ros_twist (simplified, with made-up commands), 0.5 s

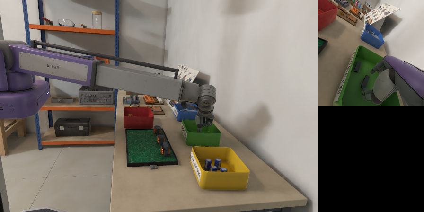R 820 -166 40, 0 0 -100, 53 85 0, 24, tips 15 18 122, 14 81 123, 7 33 71, -7 29 66, -17 31 57. Base. Camera 372 -958 417, 28 92 -28, 96 -28 6

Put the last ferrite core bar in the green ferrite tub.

twist: {linear: {x: -0.150, y: -0.086, z: 0.111}, angular: {x: -0.01, y: -0.01, z: 0.35}}
gripper: {position: 0.032}
thumb: {thumb_x: 0.000, thumb_y: 0.002, thumb_z: 0.000}
index: {index_x: 0.002, index_y: -0.007, index_z: -0.001}
middle: {middle_x: 0.000, middle_y: 0.002, middle_z: 0.015}
ring: {ring_x: -0.001, ring_y: 0.003, ring_z: 0.011}
little: {little_x: -0.002, little_y: 0.002, little_z: 0.018}
cmd_vel: {linear: {x: 0.000, y: 0.000}, angular: {z: 0.000}}
